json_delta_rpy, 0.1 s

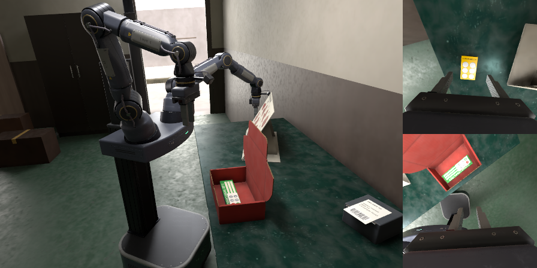R 379 -267 349, 0 0 -100, 0 -100 0, 30. L 380 695 77, 0 0 -100, 20 -98 0, 80. Base. Camera 783 -985 622, -42 83 -37, 90 42 -6

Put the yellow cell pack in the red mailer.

{"left": {"position": {"x": -0.4, "y": 0.0, "z": -12.9}}}
